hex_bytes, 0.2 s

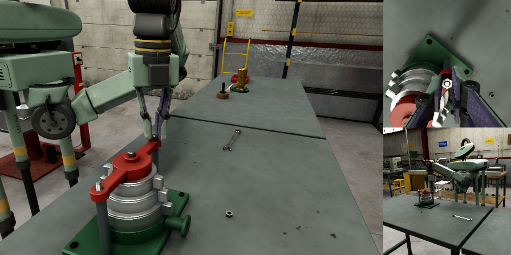R -67 194 455, 0 100 1, 93 0 36, 12. Base. Camera 359, 2 38 92, 100 -4 0

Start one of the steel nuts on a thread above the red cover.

7FF7F38018017E4818C5C800800800
